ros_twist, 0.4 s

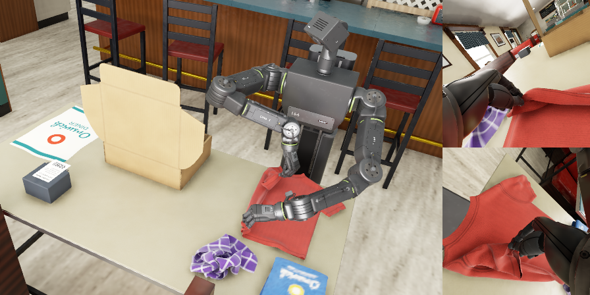R 331 -26 81, 0 -41 -91, 31 87 -39, 0, tips 12 43 102, 18 39 104, 3 43 106, -10 38 103, -24 40 92. L 611 -68 48, -1 -47 -88, -44 79 -42, 0, tips 13 -34 106, 18 -46 107, 3 -45 106, -10 -38 102, -23 -40 92. Base. Camera 1571 153 1031, -77 -28 -58, -40 91 9

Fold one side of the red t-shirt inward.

right_twist: {linear: {x: 0.000, y: 0.074, z: -0.074}, angular: {x: -0.28, y: 0.01, z: -0.01}}
right_gripper: {position: 0.000}
right_thumb: {thumb_x: 0.000, thumb_y: 0.000, thumb_z: 0.000}
right_index: {index_x: 0.000, index_y: 0.000, index_z: 0.000}
right_middle: {middle_x: 0.000, middle_y: 0.000, middle_z: 0.000}
right_ring: {ring_x: 0.000, ring_y: 0.000, ring_z: 0.000}
right_little: {little_x: 0.000, little_y: 0.000, little_z: 0.000}
left_twist: {linear: {x: 0.001, y: 0.021, z: -0.026}, angular: {x: -0.32, y: -0.03, z: -0.05}}
left_gripper: {position: 0.000}
left_thumb: {thumb_x: 0.000, thumb_y: 0.000, thumb_z: 0.000}
left_index: {index_x: 0.000, index_y: 0.002, index_z: -0.002}
left_middle: {middle_x: 0.000, middle_y: 0.000, middle_z: 0.000}
left_ring: {ring_x: 0.000, ring_y: 0.000, ring_z: 0.000}
left_little: {little_x: 0.000, little_y: 0.000, little_z: 0.000}
cmd_vel: {linear: {x: 0.000, y: 0.000}, angular: {z: 0.000}}
